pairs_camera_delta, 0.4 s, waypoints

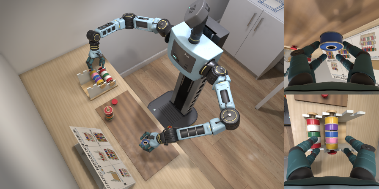R -323 -195 1442, -5 81 58, -77 34 -54, 66, tips 19 -41 131, 19 41 131, -19 41 131, -19 -41 131. L 9 291 1237, -67 32 68, -13 84 -52, 51, tips 19 32 132, 19 -35 131, -19 -20 130, -19 19 129. Base. Camera 1333, 4 -52 -86

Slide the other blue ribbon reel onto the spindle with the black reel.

R: position x=+0 y=-1 z=+1 rotation rx=-0.3 ry=+0.0 rz=-0.7 grip=-1 thumb thumb_x=+0 thumb_y=+0 thumb_z=+0 middle middle_x=+0 middle_y=+1 middle_z=+0 ring ring_x=+0 ring_y=-1 ring_z=+0 | L: position x=-61 y=-66 z=+0 rotation rx=+0.0 ry=+0.7 rz=+1.4 grip=-15 thumb thumb_x=+0 thumb_y=-12 thumb_z=-3 index index_x=+0 index_y=+21 index_z=-4 middle middle_x=+0 middle_y=+5 middle_z=-1 ring ring_x=+0 ring_y=-5 ring_z=-1 | base forward=+0 left=+0 turn_left=+0.0
